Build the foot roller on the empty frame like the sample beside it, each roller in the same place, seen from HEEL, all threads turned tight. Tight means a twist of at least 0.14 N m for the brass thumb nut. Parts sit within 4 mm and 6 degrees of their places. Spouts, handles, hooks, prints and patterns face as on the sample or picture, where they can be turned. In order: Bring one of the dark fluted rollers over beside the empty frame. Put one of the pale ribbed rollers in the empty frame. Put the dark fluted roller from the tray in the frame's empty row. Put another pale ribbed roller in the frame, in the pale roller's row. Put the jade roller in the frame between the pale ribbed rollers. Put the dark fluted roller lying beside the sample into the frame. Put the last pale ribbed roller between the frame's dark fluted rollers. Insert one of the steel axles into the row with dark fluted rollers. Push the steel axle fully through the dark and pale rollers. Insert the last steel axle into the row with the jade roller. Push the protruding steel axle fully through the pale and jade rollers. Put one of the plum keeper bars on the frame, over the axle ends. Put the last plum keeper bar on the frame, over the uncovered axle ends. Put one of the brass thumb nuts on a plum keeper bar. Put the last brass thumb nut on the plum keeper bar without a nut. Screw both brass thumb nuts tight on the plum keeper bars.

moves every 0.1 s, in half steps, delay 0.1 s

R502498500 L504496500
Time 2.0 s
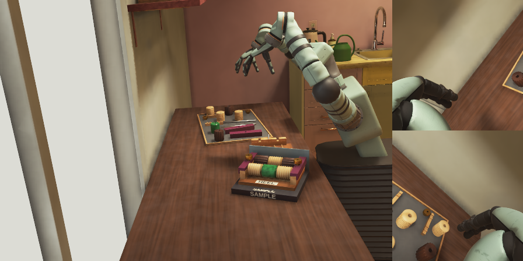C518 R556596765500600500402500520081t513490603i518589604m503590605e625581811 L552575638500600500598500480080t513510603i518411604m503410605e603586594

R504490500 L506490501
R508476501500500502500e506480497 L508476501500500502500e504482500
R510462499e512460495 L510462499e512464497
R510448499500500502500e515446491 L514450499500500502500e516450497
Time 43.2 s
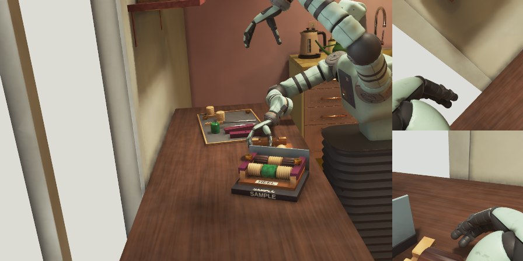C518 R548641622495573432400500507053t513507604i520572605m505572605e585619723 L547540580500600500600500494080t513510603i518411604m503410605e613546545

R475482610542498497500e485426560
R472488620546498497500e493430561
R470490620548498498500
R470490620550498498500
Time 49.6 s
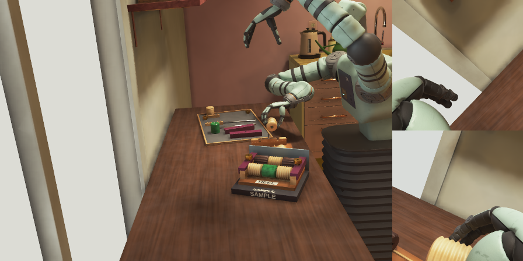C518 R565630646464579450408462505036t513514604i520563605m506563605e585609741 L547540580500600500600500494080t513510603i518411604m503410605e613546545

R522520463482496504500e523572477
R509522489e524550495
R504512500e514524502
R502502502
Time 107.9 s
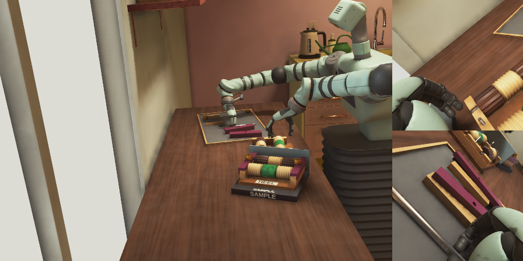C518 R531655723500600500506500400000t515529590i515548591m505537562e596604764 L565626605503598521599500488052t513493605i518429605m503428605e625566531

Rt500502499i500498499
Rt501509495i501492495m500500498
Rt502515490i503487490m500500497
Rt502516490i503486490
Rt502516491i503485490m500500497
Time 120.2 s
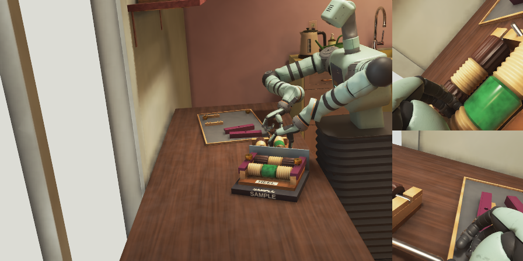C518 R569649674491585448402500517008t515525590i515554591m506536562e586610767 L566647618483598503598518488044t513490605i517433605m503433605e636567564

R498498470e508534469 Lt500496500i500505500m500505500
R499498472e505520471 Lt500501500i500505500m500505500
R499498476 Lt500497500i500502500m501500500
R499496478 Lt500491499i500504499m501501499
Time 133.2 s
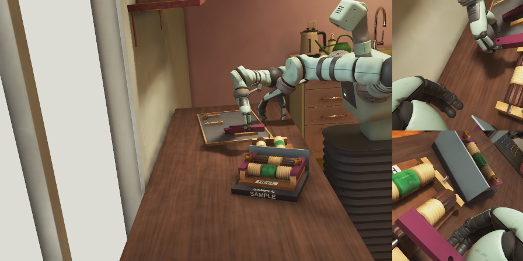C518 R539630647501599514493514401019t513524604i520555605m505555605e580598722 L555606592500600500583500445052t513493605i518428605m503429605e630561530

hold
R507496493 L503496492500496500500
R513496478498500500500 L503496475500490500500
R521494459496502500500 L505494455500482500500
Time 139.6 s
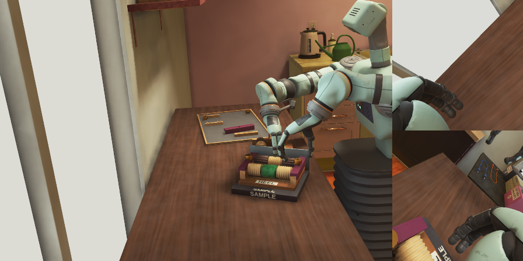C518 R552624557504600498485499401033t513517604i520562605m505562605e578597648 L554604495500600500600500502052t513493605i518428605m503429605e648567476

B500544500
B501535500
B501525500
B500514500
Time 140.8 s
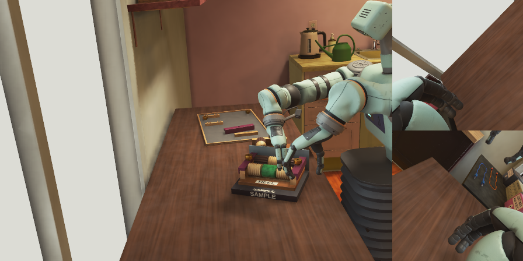C518 R550624533504600498485499401033t513517604i520562605m505562605e576597624 L552604472500600500600500502052t513493605i518428605m503429605e646567452

R502496518500506500500t500499500i500501500m500502500
R500498534500514500500
R497500559500526502500
R494500583500538502500
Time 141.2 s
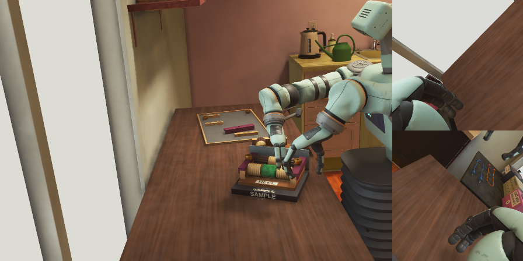C518 R550624537504600498480499402034t513516604i520563605m505563605e575597628 L552603472500600500600500502052t513493605i518428605m503429605e646567452

R493502606500548500500
R493502620500554500500
R493502622500554500500
R493502622500556500500
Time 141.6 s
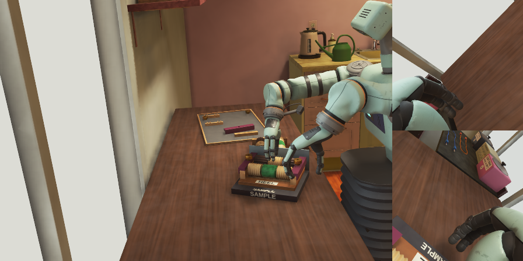C518 R548625559501600497447498415035t513516604i520563605m505564605e575597651 L552603472500600500600500502052t513493605i518428605m503429605e646567452

R493504622502556502500e525490590
R491504622502556502500e530490583
R491502622502556500500
R491502622502556500500
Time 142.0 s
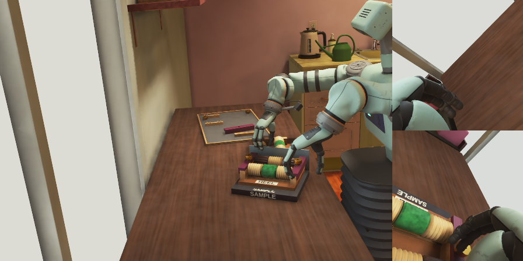C518 R546627585498600496417497445035t513516604i520563605m505564605e581595673 L552603472500600500600500502052t513493605i518428605m503429605e646567452

R491502622502556500500
R491502622502556500500
R491502622502558502500
R491502622502558502500
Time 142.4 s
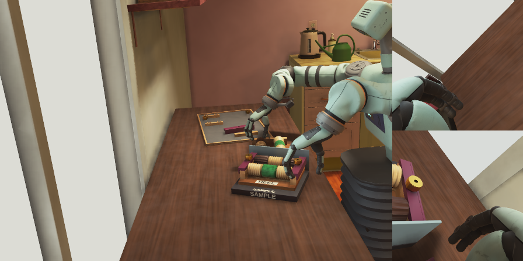C518 R544628612497600497401497484035t513516604i520563605m505564605e590590689 L552603472500600500600500502052t513493605i518428605m503429605e646567452

R491502622504556500500
R491504622504556500500
R489504622504556500500
R489502624502556500500
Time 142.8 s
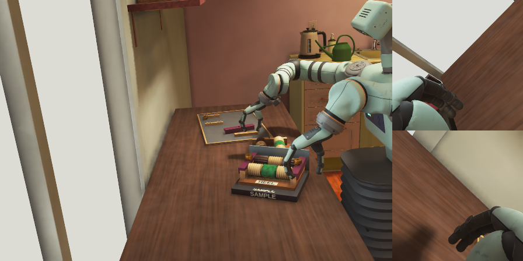C518 R542629638496600500404496527035t513516604i520563605m505564605e600585700 L552603472500600500600500502052t513493605i518428605m503429605e646567452

R491502624502558500500
R491502622504558500500
R491502622504556500500
R491502622504556500500
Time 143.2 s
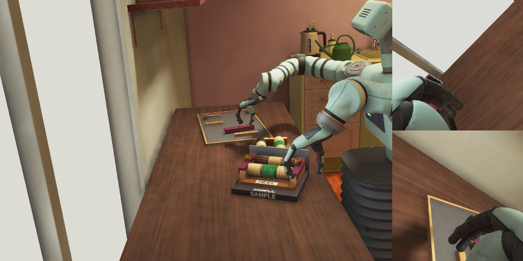C518 R539630665497600503424496565035t513516604i520563605m505564605e608582705 L552603472500600500600500502052t513493605i518428605m503429605e646567452

R491504622502558500500
R489504620502556502500
R491510608504550500500
R495516587504540500500
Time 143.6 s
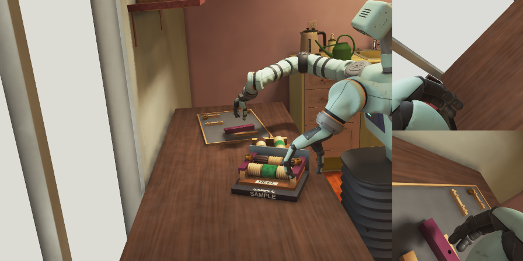C518 R537632692498600505458495590035t513516604i520563605m505564605e612581707 L552603472500600500600500502052t513493605i518428605m503429605e646567452

R496522551502524502500
R498524520
R503514506502502500500
hold
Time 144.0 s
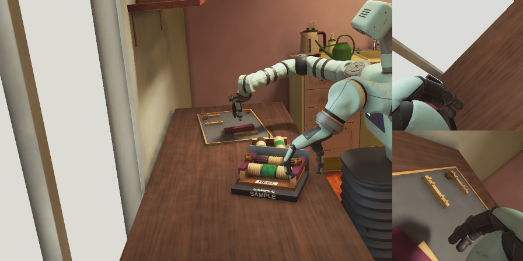C518 R536637704499600506476494597035t513516604i520563605m505564605e611583707 L552603472500600500600500502052t513493605i518428605m503429605e646567452

R502498500
hold
R502500500
R502510500
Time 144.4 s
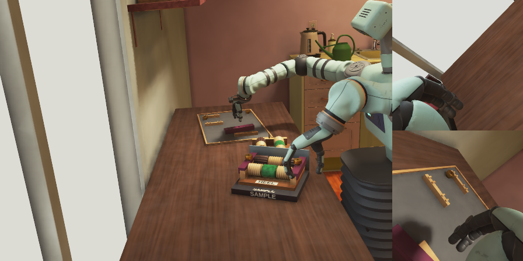C518 R536638705500600507477493597035t513516604i520563605m505564605e611584707 L552603472500600500600500502052t513493605i518428605m503429605e646567452

R502522502498500500500
R504532503
R504536501t500503500i500497500m500498500
R504530501t500505500i500495500m500496500
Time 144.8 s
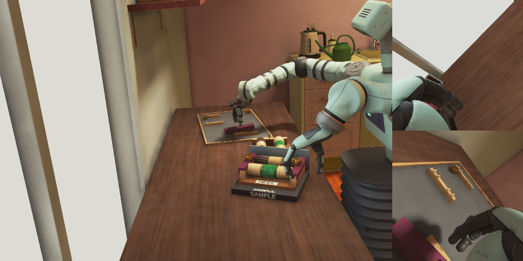C518 R536644705500600506477494597035t513516604i520563605m505564605e611586707 L552603472500600500600500502052t513493605i518428605m503429605e646567452

R502520502i500495500
R502510500t500504500i500494500m500496500
Rt500503500i500494500m500496500
Rt500503500i500494500m500496500
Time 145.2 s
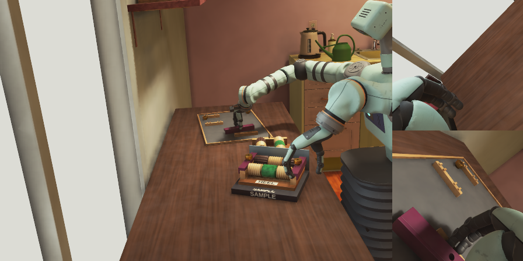C518 R536648705500600506477494597024t513521604i520557606m505559605e610588707 L552603472500600500600500502052t513493605i518428605m503429605e646567452

Rt500503500i500494499m500496500
Rt500499500i500499499m500496500
Rm500496500
Rt500502500i500498500m500501500
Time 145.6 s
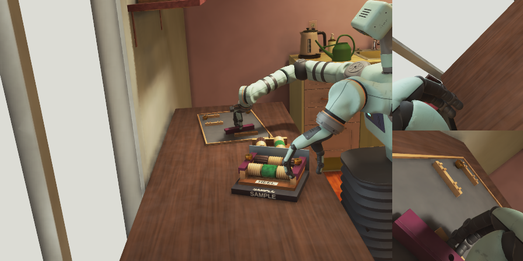C518 R536648705500600506477494597022t512520605i520554605m505555605e610588707 L552603472500600500600500502052t513493605i518428605m503429605e646567452

Rt501509498i499495499m500499499
R502496500t501516496i499492498m500496498
R502486502t502518495i498491497m500493497
R502474500
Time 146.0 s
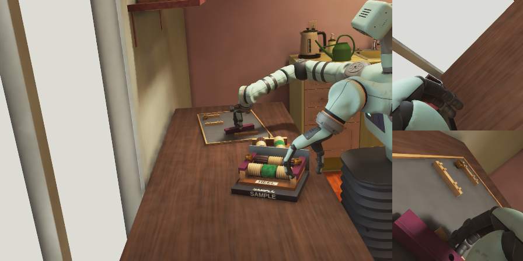C518 R536648705500600506476494597019t512522604i520553605m506555605e610588707 L552603472500600500600500502052t513493605i518428605m503429605e646567452

R503462496500494500500
R507456489500486500500m499493498
R513466478500470500500i499491497
R518480470498454500500
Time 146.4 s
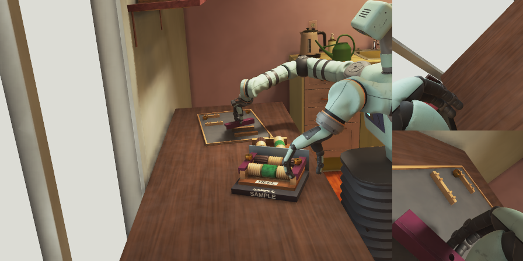C518 R537640703499600506468494595019t512523604i520553605m506554605e612585708 L552603472500600500600500502052t513493605i518428605m503429605e646567452

R518488466498448498500
R518490466498446498500
R520488463498444498500
R520488463498446498500 L502498500
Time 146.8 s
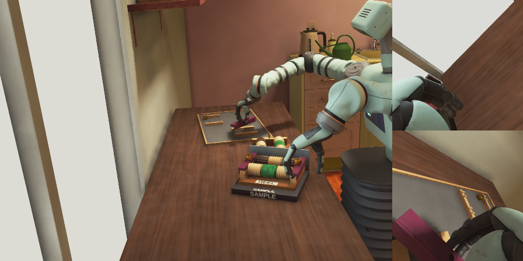C518 R541638695498600504434495575019t512523604i520553605m505554605e621582712 L552603472500600500600500502052t513493605i518428605m503429605e646567452

R520488463498446500500
R520488463498444500500
R520490465498446498500
R518488464498446498500
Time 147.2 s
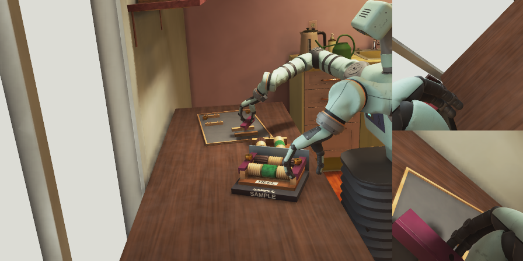C518 R545636687497600503409496541019t512523604i520553605m505554605e629578714 L552603472500600500600500502052t513493605i518428605m503429605e646567452

R518490464498446498500
R520490463498446498500
R520488463498446498500
R520488463498444498500
